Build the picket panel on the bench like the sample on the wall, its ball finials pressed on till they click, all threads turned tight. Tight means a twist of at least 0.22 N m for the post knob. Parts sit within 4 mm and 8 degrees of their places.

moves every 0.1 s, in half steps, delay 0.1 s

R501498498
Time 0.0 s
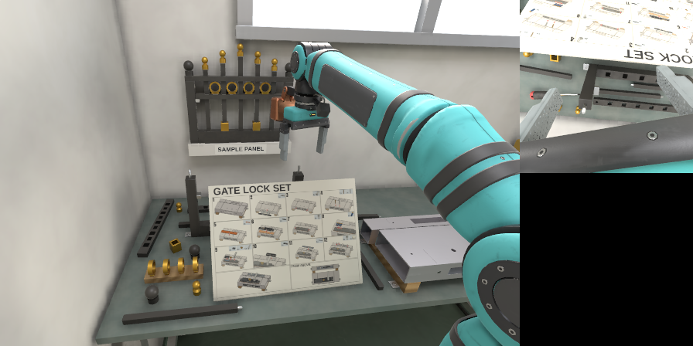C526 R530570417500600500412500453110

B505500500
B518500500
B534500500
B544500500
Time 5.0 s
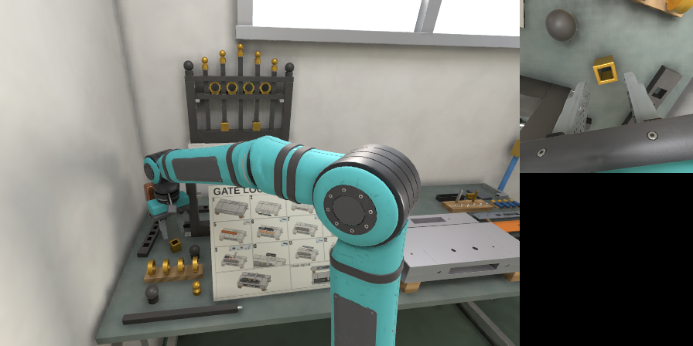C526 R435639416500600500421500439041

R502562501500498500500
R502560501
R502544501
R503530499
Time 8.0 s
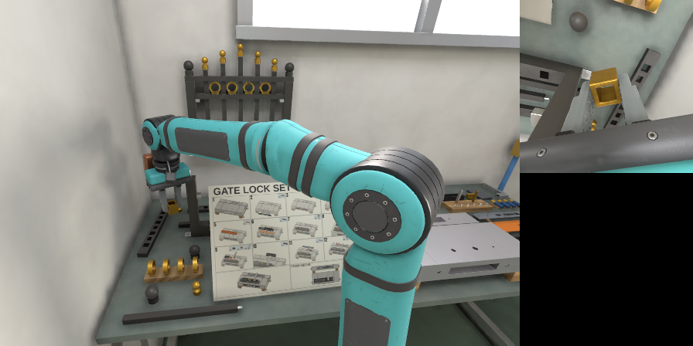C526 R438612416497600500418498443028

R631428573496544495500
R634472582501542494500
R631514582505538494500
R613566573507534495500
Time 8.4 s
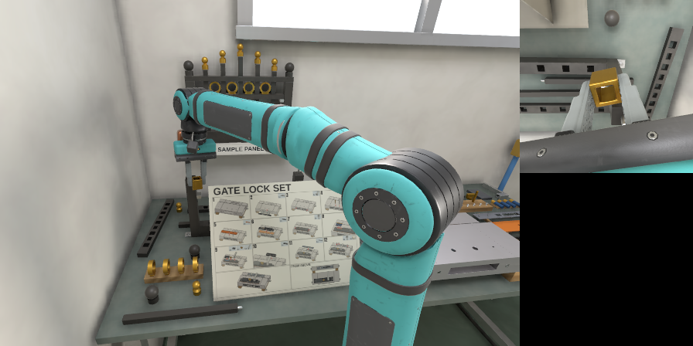C526 R457598427498600496406496465028

R590608562506528496500
R561638543505522498500
R540650527504516497500
R524636514503510499500
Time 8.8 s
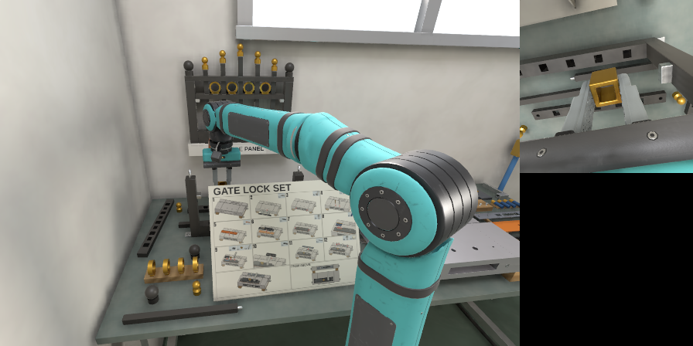C526 R473612438499600498402499482028

R513608505501506498500
R506566501
R503532499
hold
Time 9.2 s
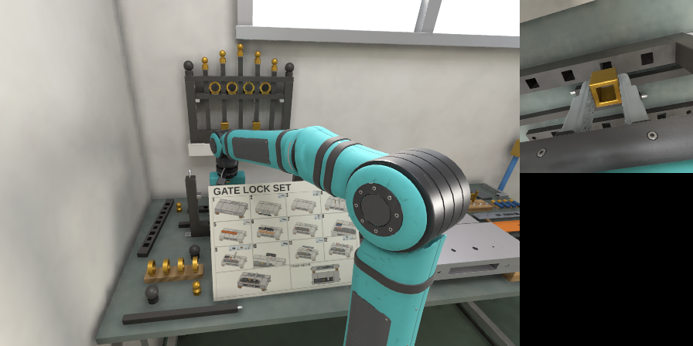C526 R476631440500600499401500486028

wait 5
R499498497
hold
hold
hold
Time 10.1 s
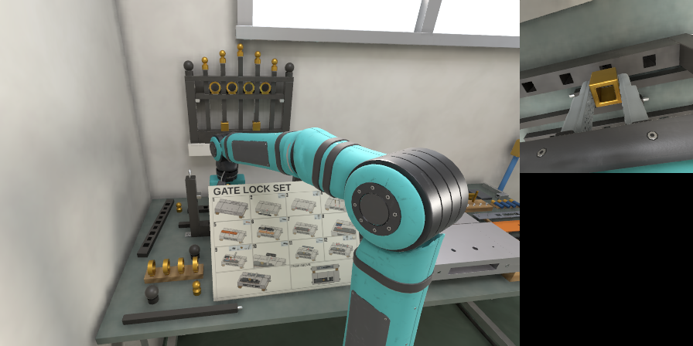C526 R476633439500600499401500486028

hold
R503512499
R503528499
R502538501
R501538498
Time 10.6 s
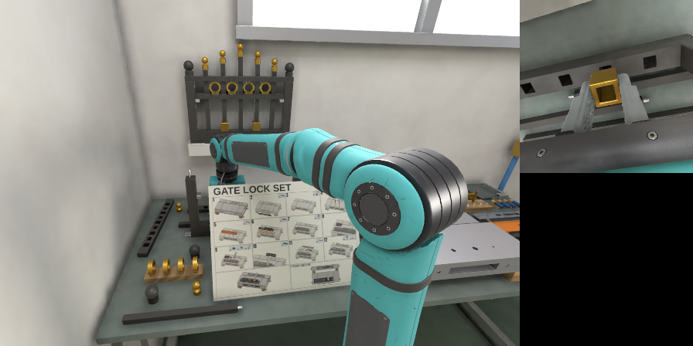C526 R476635440500600499401500486028

R501528498
R501518498502500501500
hold
hold
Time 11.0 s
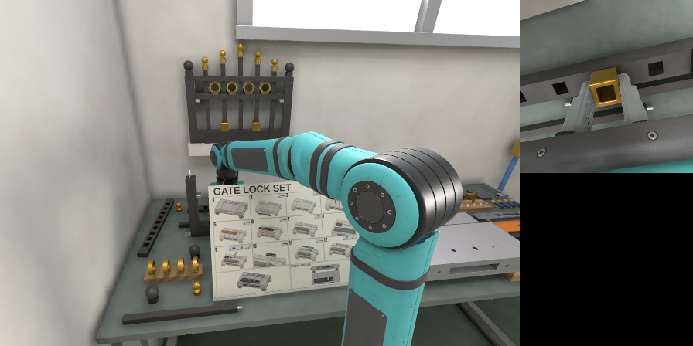C526 R476640440500600499401500486028

hold
R501498498500500500510
hold
hold
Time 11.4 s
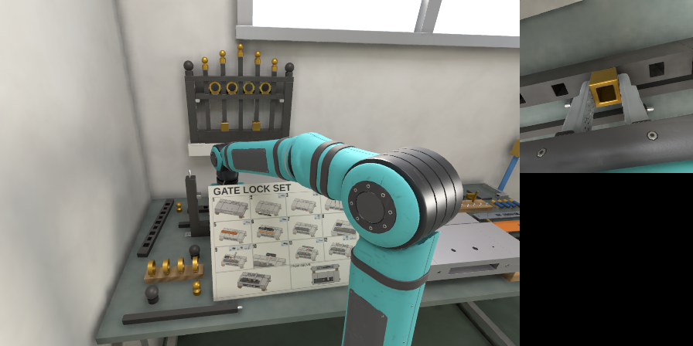C526 R476641440500600500401500486029

hold
R500494500
R502470501
R505438498
R529406497503500504500
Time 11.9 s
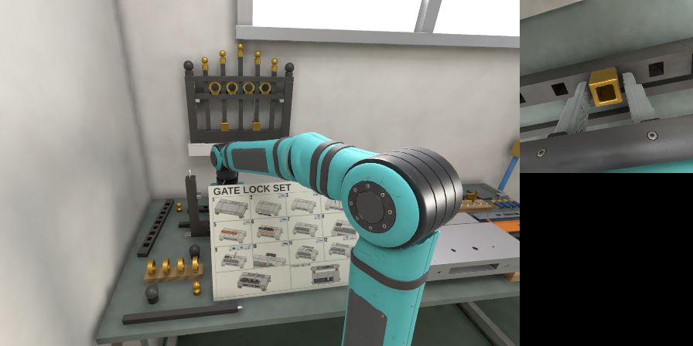C526 R476640440500600500401500486038

R556386495505502507500
R587380493506502510500
R606380491507504513506
R617384490507502513500
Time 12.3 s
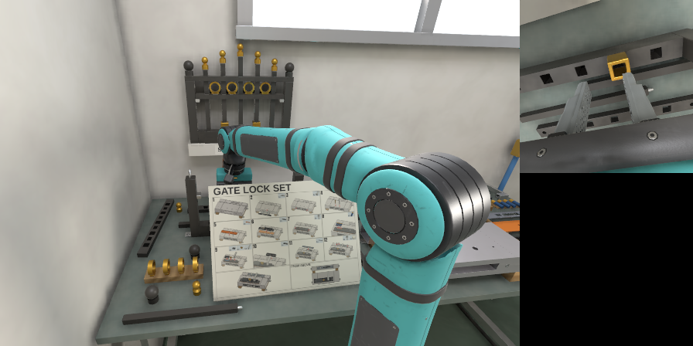C526 R482624439497600502401497487038

R624388489508502515506
R631396490508502515500
R636406489507502517500
R644426490504502518500
